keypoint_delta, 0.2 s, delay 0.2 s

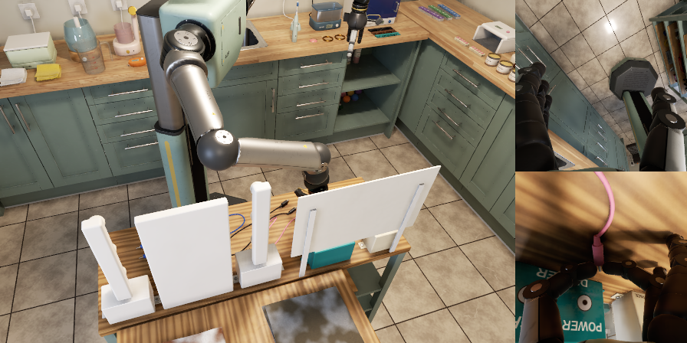R 226 980 751, 22 97 -14, 62 -3 78, 5, tips 0 -14 130, 23 83 143, 0 9 132, -23 77 145. L 399 719 1490, 0 100 0, -30 0 -95, 126, tips 0 76 145, 23 -74 147, 0 -74 147, -23 -74 147. Base. Camera 994, 1 70 72, 100 -1 0

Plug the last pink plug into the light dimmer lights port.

R500502504493500489502501501t500496500i500499500m500506500r500500500 L500500500 B500500500
